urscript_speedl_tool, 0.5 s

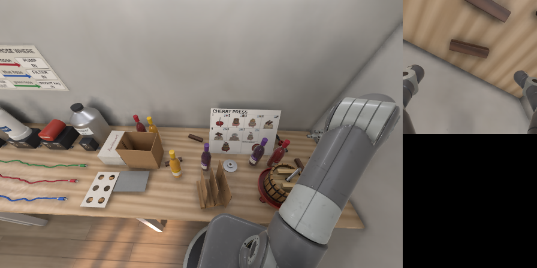R 705 660 443, 11 99 5, -45 0 89, 131, tips 0 -78 176, 30 124 157, 0 76 178, -30 124 157. Base. Camera 841, 0 76 65, 100 0 0

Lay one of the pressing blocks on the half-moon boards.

speedl(in_tool([-0.027, 0.005, 0.188, 0.07, -0.11, 0.35]), a=5)
rq_move(35)
set_thumb([0.000, 0.000, 0.000])
set_index([0.000, 0.000, 0.000])
set_middle([0.000, 0.000, 0.000])
set_ring([0.000, 0.000, 0.000])
set_base([0.000, 0.000, 0.000])
